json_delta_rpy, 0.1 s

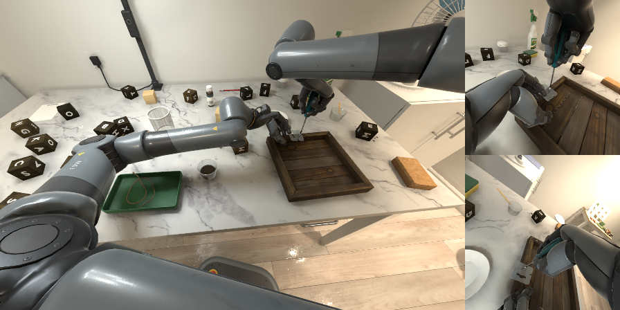R 620 -135 136, -1 -1 -100, 13 -99 0, 2, tips 24 36 122, 25 62 126, 6 46 119, -14 43 56. L 561 -74 65, -14 -71 -69, -98 22 -3, 34, tips 17 -22 124, 26 -72 125, 6 -72 124, -15 -72 121. Base. Head 13 50. Camera 124 17 440, 63 14 -76, 22 -98 0

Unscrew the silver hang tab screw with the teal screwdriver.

{"right": {"grip": 0.01}, "left": {"grip": 0.36}}
